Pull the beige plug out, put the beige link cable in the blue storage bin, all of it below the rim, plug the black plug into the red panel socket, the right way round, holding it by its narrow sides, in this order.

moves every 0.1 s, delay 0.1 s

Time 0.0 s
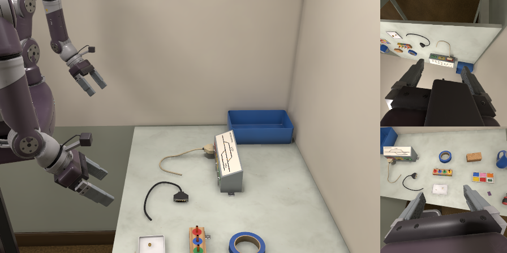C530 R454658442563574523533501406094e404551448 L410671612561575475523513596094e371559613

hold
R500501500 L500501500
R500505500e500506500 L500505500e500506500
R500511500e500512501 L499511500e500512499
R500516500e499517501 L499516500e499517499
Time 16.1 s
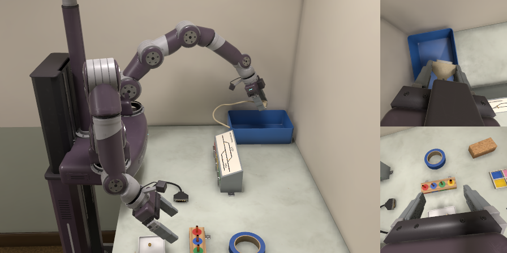C530 R495706459567574503503501400094e448599478 L587701639548588496470512405054e498614624

B517507489
B507503495
hold
hold
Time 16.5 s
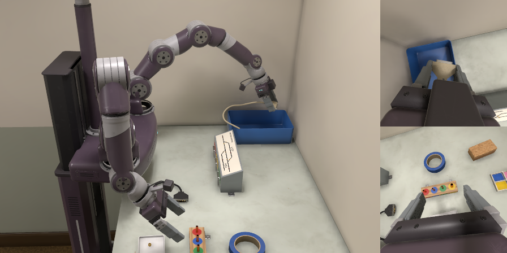C530 R499706459567574501501501400094e453599481 L595701637548588495468512406054e509614625

hold
hold
hold
hold
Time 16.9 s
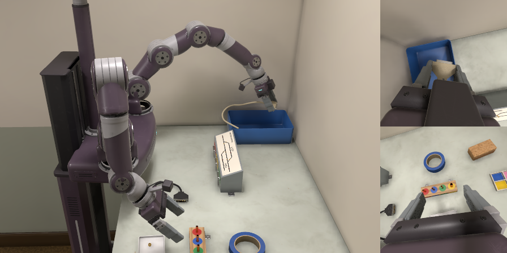C530 R499706459567574502501501400094e453599481 L595701637548588495468512406054e509614625

L498498500
hold
hold
hold
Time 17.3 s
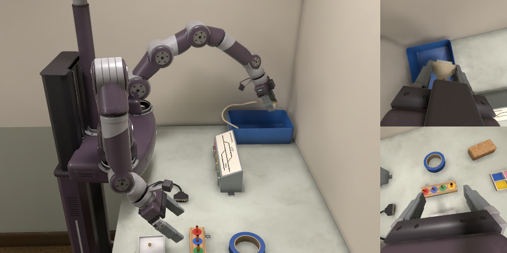C530 R498706459568574502501501400094e453599481 L595700637548588495468512406054e509614625

hold
hold
L501498503
L505499507
L511499513
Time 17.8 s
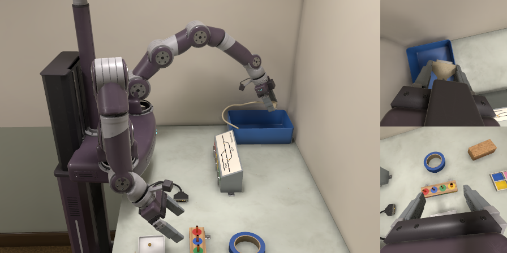C530 R498706459568574502501501400094e453599481 L595700637548588495468512406054e509614625

L515500518
L519500521
L521501523500499499500
L518507521
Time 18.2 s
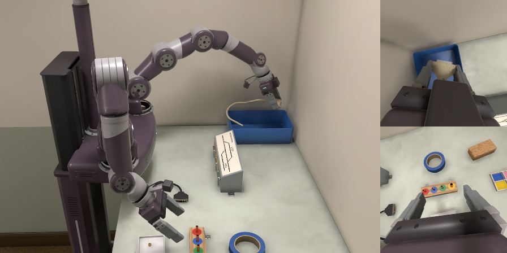C530 R499706459567574502501501400094e453599481 L602701644547588495467512406054e514621629

L514514516
L509522510
L505529505
L502535502
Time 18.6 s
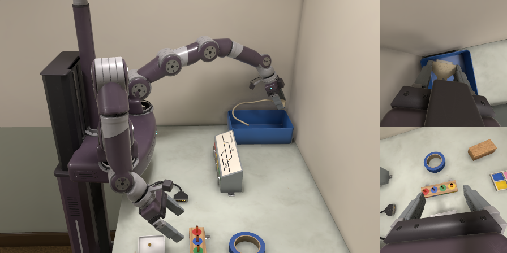C530 R499706459567574502501501400094e453599481 L608707652547588495468512406054e519633633

L500538501
L499538500
L499536499
L499531499
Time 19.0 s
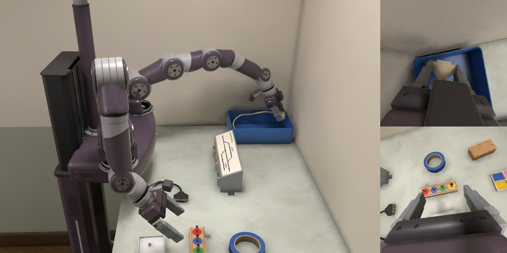C530 R499706459567574502501501400094e453599481 L609723652548588495468512406054e522644634

L499526500
L499519500
L499514500
L499508500
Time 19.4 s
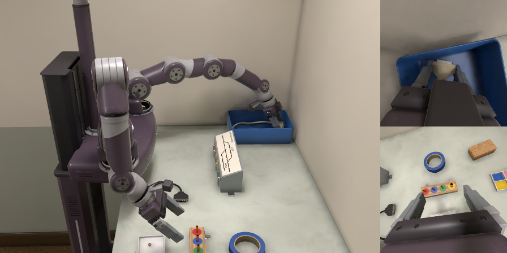C530 R499706459567574502501501400094e453599481 L609735652548588495468512406054e523653635

L499504500500500500512
hold
hold
hold
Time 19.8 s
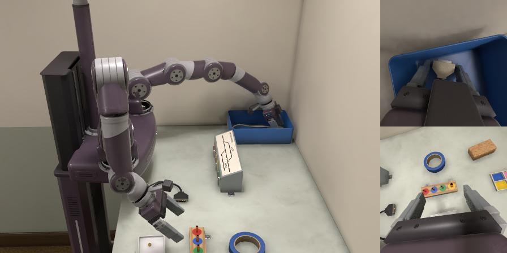C530 R498706459567574502501501400094e453599481 L609738652548588495468512406066e523655635

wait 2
L498494500
L496489499
L494481498
L492473496
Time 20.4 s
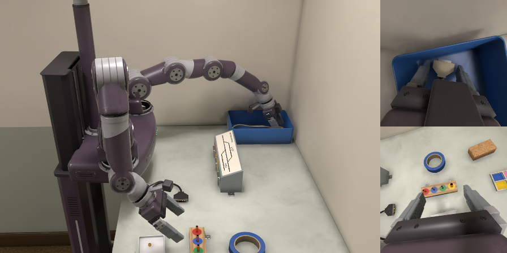C530 R499706459567574502501501400094e453599481 L609736652548588495469512406066e523652635

L489465493
L486460490
L483459487
L480460483
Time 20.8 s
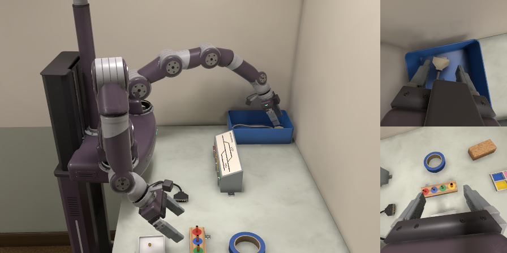C530 R499706459567574501501501400094e453599481 L605722649548587495469512406066e519637633

L479461479
L480464477
L481469478
L483475480
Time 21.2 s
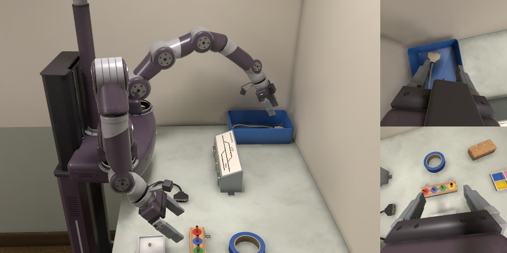C530 R498706459567574501501501400094e453599481 L596704640549587496469513406066e509615625

L487482485
L491488491
L495494496
L498498499
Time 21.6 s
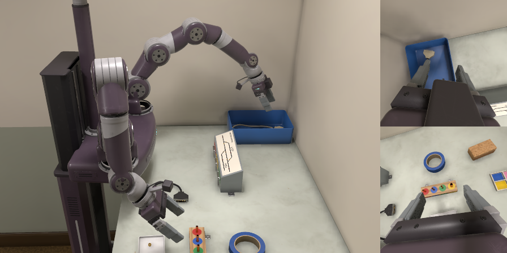C530 R498706459567574502501501400094e453599481 L591697634548588496469512406066e505610623

L499499500500500500500
hold
hold
B499500500
B493499502
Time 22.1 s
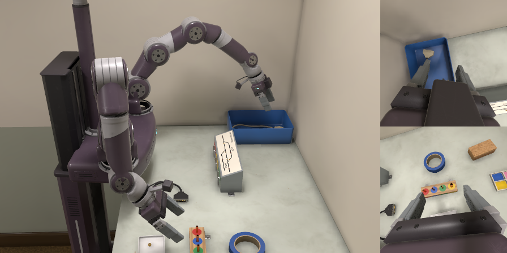C530 R499706459567574502501501400094e453599481 L591697634548588495469512406066e505610623

B481497507
B468494511
B457492515
B448490518
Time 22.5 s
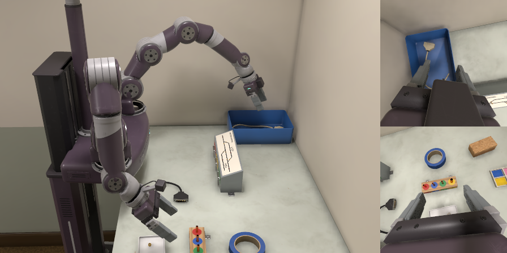C530 R489706459567574504504501400094e442598480 L576697637548588497472512405066e490609623

B442489520
B440489521
L501500500 B442489521
B446489519
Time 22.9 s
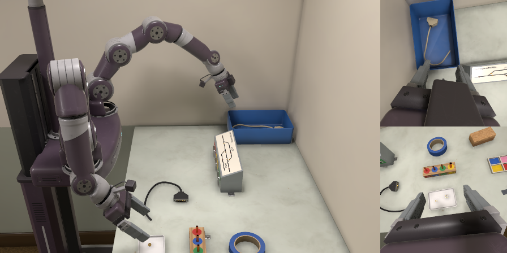C530 R471706459567574507509501400094e427599477 L548697641548588500477512403066e468610623

B454491516
B464493512
B476496508
B489498504
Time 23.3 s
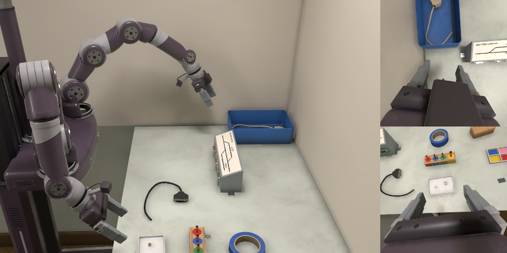C530 R457705457567573510514501401094e411599474 L526696643549587502481512403066e445610621

hold
hold
hold
hold
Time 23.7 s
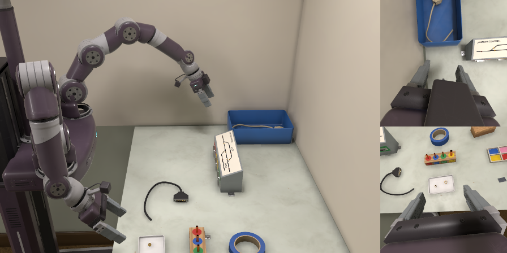C530 R457706458567574511514501401094e409599473 L526697644548588502481512402066e441610621

hold
hold
hold
R501500503499499501480
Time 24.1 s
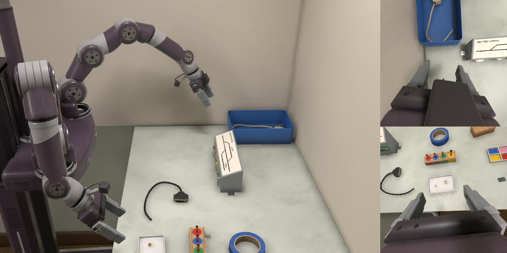C530 R457706458567574511514501401094e409599473 L525697643548588502482512402066e441610621

R502501507497497502500
R504503512495495504500
R506505516493493506500
R508506520491490508500
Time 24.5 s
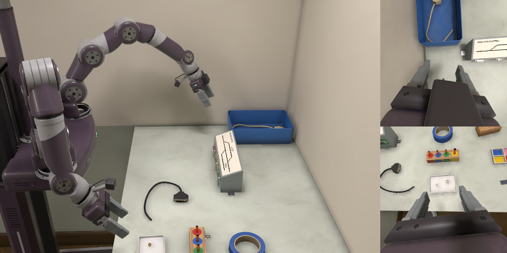C530 R459707462561578510521495402074e411598478 L525697643548588502482512403066e441610621

R510507522490489509500
R511507523489489509500
R510507524489489509500
R510507523489489509500
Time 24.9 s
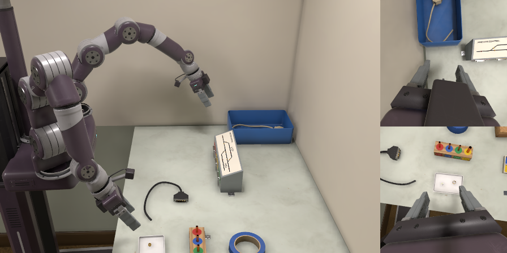C530 R464711471550586506536485408074e415597485 L525697644548588502482512403066e441610621

R511507522490489509500
R511507523490488509500
R511506522490488509500
R511506522489489509500
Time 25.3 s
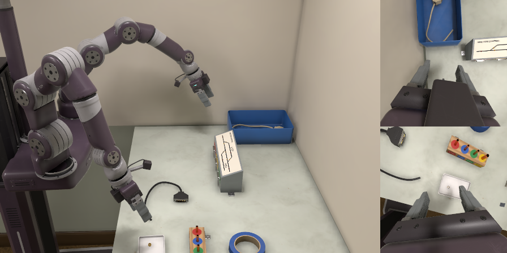C530 R469714482537593498554477419074e420598494 L525697644548588502482512402066e441610621

R511506522489489509500
R511506522490489509500
R512506522490489509500
R512506522490489509500
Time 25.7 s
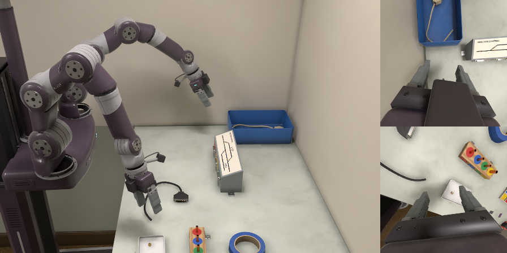C530 R475717493523596486571473435074e433599503 L525697644548588502482512402066e441610621

R512506522490489509500
R513506521490488509500
R512506521490489509500
R512506522490489509500
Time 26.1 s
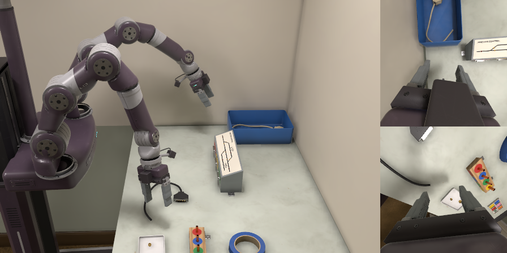C530 R480720502514596475583475451074e443601511 L525697644548588502482512402066e441610621

R513505522490489509500
R513505521490489509500
R513505521490489509500
R513505521490489508500
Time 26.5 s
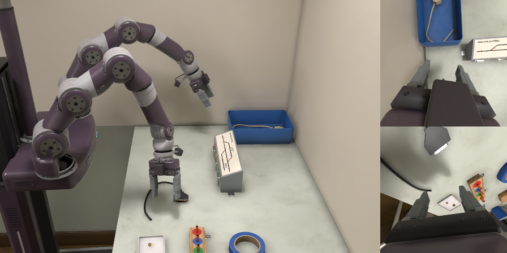C530 R486723513505591459594482471074e452610526 L525697644548588502482512402066e441610621

R513505522490488508500
R513505521489488509500
R513505521489489509500
R512505519491490508500
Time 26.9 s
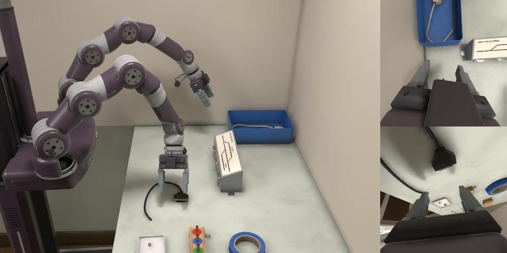C530 R491725522501585447599491488074e455617534 L525697644548588502482512402066e441610621

R510504515493492506500
R507502511495494504500
R504501506497496502500
R502500502498498501500
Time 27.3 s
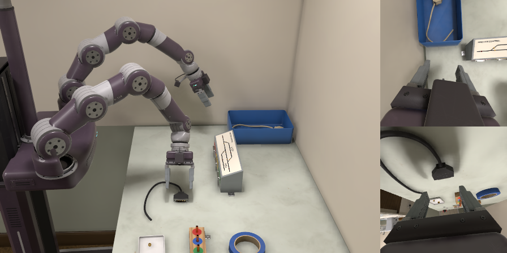C530 R495727528500579438600500500074e458627542 L525697644548588502482512402066e441610621

R500500500
hold
hold
hold
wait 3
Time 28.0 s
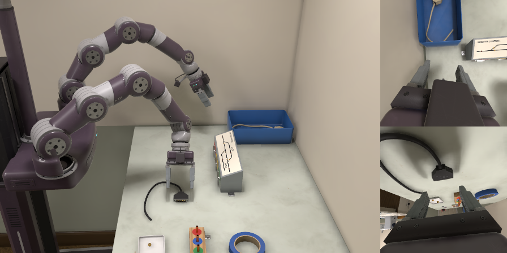C530 R496727529500578437600500501074e458628543 L525697644548588502481512402066e441610621

hold
R499498498
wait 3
R499502497
R499506495
